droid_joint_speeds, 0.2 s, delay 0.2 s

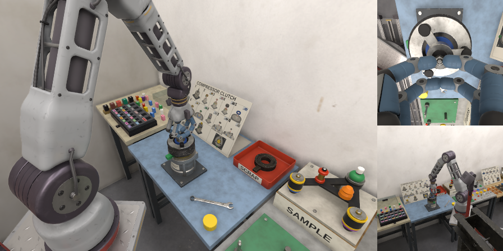R joints 29 25 123 1 32 19, 642 -215 209, 1 0 -100, 67 -74 0, 7, tips 18 -12 130, 18 12 131, -18 5 129, -18 -5 129. Torso joints 479. Base. Camera -16 -313 709, 82 9 -56, 7 -100 -6

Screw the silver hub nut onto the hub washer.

[-0.10, -0.02, 0.04, -0.08, -0.01, 2.37, 1.00, 0.000, 0.000, 0.000, 0.000, 0.000, 0.000, 0.000, 0.000, 0.000, 0.000, 0.000, 0.000, 0.000, 0.000, 0.000, 0.00]
